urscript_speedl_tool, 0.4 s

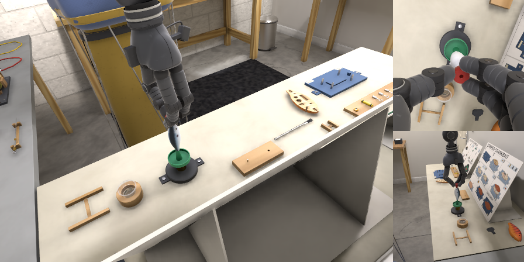R -86 295 396, 4 100 -5, 65 -7 -76, 6, tips 0 -15 176, 15 10 176, -15 16 178. Base. Camera 484, -6 66 75, 100 10 0

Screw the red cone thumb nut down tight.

speedl(in_tool([-0.001, -0.001, 0.002, 0.00, 0.03, -0.58]), a=5)
rq_move(235)
set_thumb([0.000, -0.059, 0.024])
set_index([0.000, 0.037, 0.013])
set_middle([0.000, 0.052, 0.018])
set_base([0.000, 0.000, 0.000])
